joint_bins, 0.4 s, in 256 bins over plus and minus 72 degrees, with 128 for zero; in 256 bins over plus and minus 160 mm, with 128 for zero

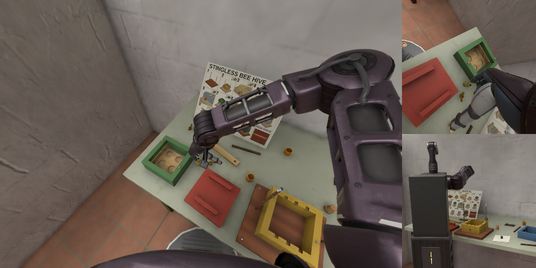R joints 101 16 -119 118 75 -58 31, 377 7 163, 0 -49 -87, 30 83 -47, 61, tips 13 -10 103, 13 89 104, 5 37 62, -9 34 56, -18 33 50. Torso joints 752. Base. Camera 125 5 645, 60 5 -80, 8 -100 0

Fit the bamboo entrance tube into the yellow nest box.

120 134 124 130 93 127 195 192 128 128 128 128 128 128 128 128 128 128 128 128 128 128 128 127 128 128 128
